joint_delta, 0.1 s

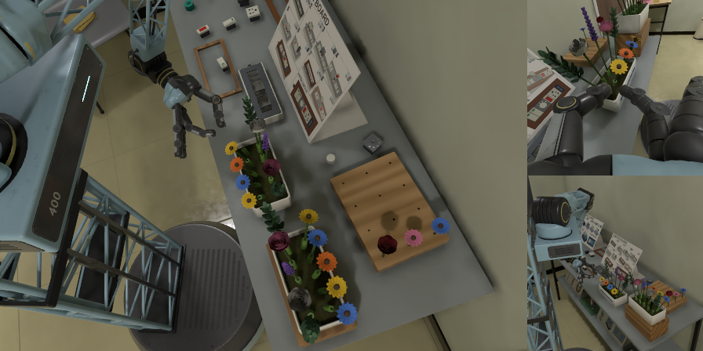R joints -65 93 24 94 107 -90 117, 255 343 158, 67 -65 -35, -73 -65 -20, 13, tips 0 -19 176, 30 122 159, 0 17 178, -30 124 157. Torso joints 886. Camera 568 -251 1094, -16 42 -90, 99 4 -16

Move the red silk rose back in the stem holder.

R528457491555493507503500t500500500i500504497m500500500r500499500
